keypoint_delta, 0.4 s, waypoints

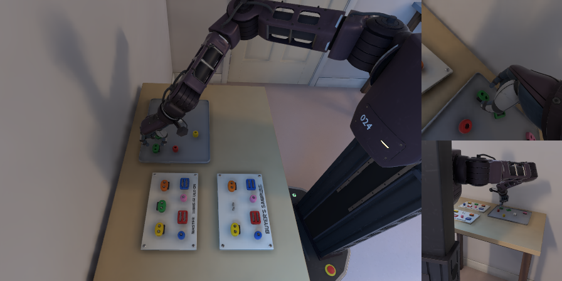R -141 584 430, 0 100 0, -100 0 -8, 21, tips 13 16 104, 13 63 105, 5 37 62, -8 34 55, -18 32 50. Base. Camera 622, 4 79 61, 100 -5 0

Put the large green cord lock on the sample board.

R500523502496499498505499501t500500500i500500500m500500500r500500500l500500500 B500500500
